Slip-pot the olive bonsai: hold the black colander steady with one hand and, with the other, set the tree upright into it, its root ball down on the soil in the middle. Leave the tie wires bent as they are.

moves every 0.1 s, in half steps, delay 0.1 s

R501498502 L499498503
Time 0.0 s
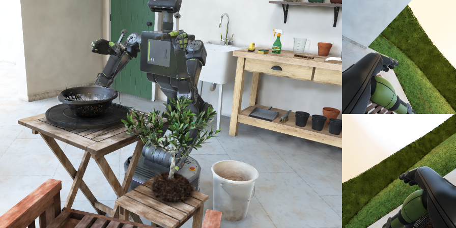C518 R427553663532508406412465467096t515488623i521606624m504606625r487607622l472604602e404617755 L500532603437505423423506563096t515512623i521394624m504394625r487393622l472396602e527606662

R499504503 L499504503
R499516503e501518502 L501516502e500518500
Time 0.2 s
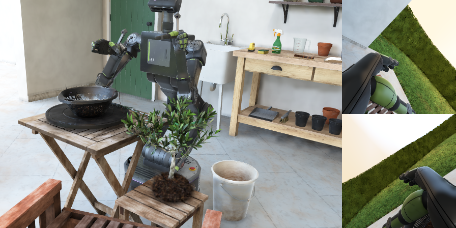C518 R427553663532509406412465467096t515488623i521606624m504606625r487607622l472604602e404617755 L500533603437505423423506563096t515512623i521394624m504394625r487393622l472396602e527607662

R499530503e499534498 L501530502e499532498
R501536502e498538496 L499534503e498538496
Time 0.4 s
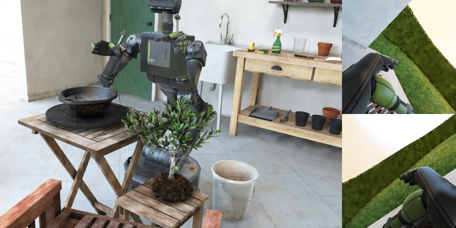C518 R427557663532509406412465467096t515488623i521606624m504606625r487607622l472604602e404621755 L500536602437505423423506563096t515512623i521394624m504394625r487393622l472396602e527610662

R501524502e498528496 L499524503e498526496
hold
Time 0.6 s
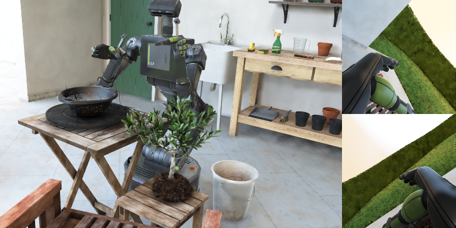C518 R427560663532509406412465467096t515488623i521606624m504606625r487607622l472604602e404624755 L500540602437505423423506563096t515512623i521394624m504394625r487393622l472396602e527614662

hold
hold
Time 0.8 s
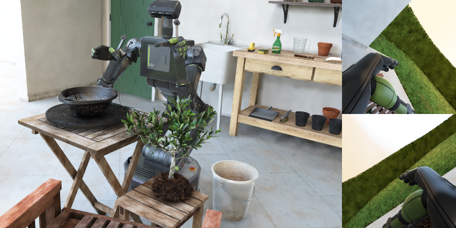C518 R427560663532508406412465467096t515488623i521606624m504606625r487607622l472604602e404624755 L500540602437505423423506563096t515512623i521394624m504394625r487393622l472396602e527614661

R499500503
hold
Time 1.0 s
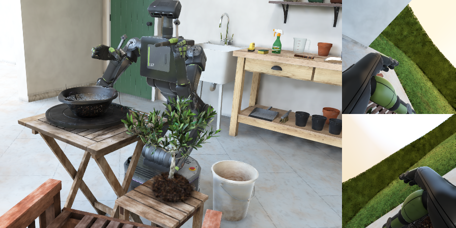C518 R427560663532509406412465467096t515488623i521606624m504606625r487607622l472604602e404624755 L500540603437505423423506563096t515512623i521394624m504394625r487393622l472396602e527614662

R499500503t500506501i500494501m500493500r500493500l500495503 L507502505t500494501i500506501m500507500r500507500l500505503
R499502507501500506500t500512501i500488501m500488500r500488500l500491505 L527514513498502501500t500489501i500512501m500512500r500512500l500509505
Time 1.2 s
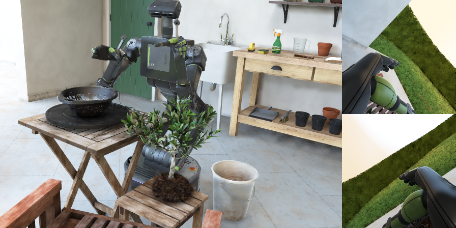C518 R427560663532509406412465467096t515489624i521604625m504605625r488605622l472603603e404624755 L500540603437505423423506563096t515510624i521396625m504396625r487395622l472397603e527614662

R499506512503500510500t500513501i500486501m500488500r500488500l500491504 L551528518497504499500t500492501i500507501m500512500r500512500l501509504
R500510516505500513500t500512500i500489500m500488500r500488500l501490504 L570538517497508499500t500495500i500504500m500505500r500505500l501504502
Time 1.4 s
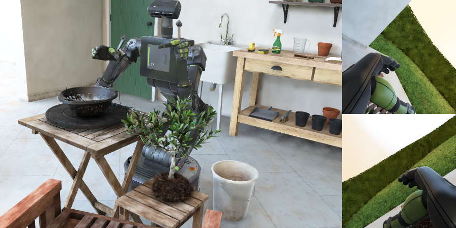C518 R427561664532510406413463467084t515497624i521596626m504597625r488597622l472598606e403624756 L503542604436505423424507564085t515504624i521404626m504403625r488403622l472402606e529616663

R498512517506500515500t500512500i500489500m500488500r500488500l501492503 L584546512497508499500t500495501i500502500r500503500l500502501
R495514512505500518500t500512500i500489500m500488500r500488500l500490502 L588548503496508500500t500482501i500510501m500503500
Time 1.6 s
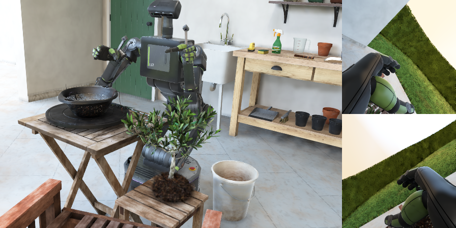C518 R427562666531514406416458466066t515506624i521587626m504588625r488588622l473591609e401624759 L514548606433504426426508567080t515501625i521406626m504406625r488406622l472405607e539624669

R492516507506502520500t500501500i500499500m500497500r500495500l500494501 L589550497496508500500t500494500i500502500m500502500
R491516505506502520500t500512499i500495499m500498499r500495500l500494500 L590550502497508499500t501485500i500507501m500506500
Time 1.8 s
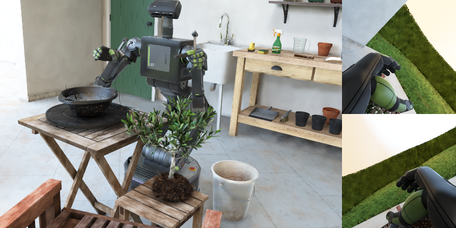C518 R426565666529519406419453465056t515511624i521582626m504582625r488582622l472584610e399623762 L524554605431502428428509569066t515490625i521411626m504408625r488407622l472406607e547629677

R492516507506500520500t500503500i500495500m500495500r500496500 L591550512497508499500t500508499i500497499m500499500
R492518507506500520500t500504500i500495500m500495500l500497500 L588550523498508501500m500499500
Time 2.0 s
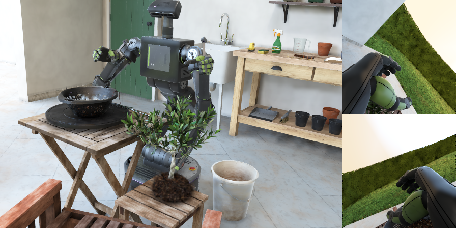C518 R425566667528522406421449465051t515515624i521581625m504583625r488581622l473582610e397622763 L531558606429502429430509571061t516488625i521412626m504410625r488407622l472406607e551631681

R492518507506500520500i500499500m500499500 L582552535498506501500
R491518505506502520500t501516498i500492499m500498500e476484520 L575552546497506499500m500499500
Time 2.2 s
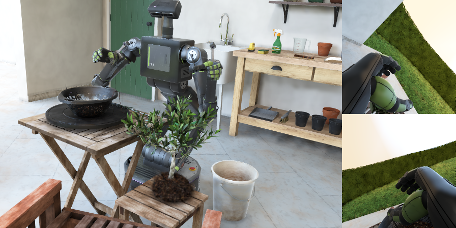C518 R425568667526526407425444464047t515516624i521578625m504579625r488578622l473581610e395621766 L541563609427501432432509573073t515496625i521409625m504408625r488407622l472406607e557635690

R491518505506502520500t500501500i500499500m500499500e476482520 L569552556497508499500
R491516505506500520500t500497500i500501500e481486519 L562554560496510500500
